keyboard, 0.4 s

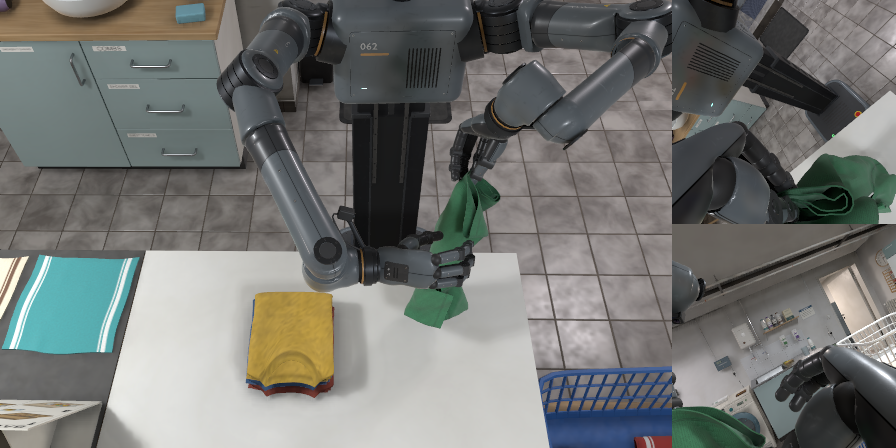R 168 896 634, 73 31 61, 68 -28 -68, 46, tips 17 16 123, 26 78 125, 6 79 124, -15 79 121. L 210 852 743, -28 88 -39, 15 -36 -92, 0, tips 15 -38 124, 24 -52 125, 6 -53 125, -13 -48 121. Base. Camera 1284, -2 80 60, 100 3 0

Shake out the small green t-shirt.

R> d6 f3 w4
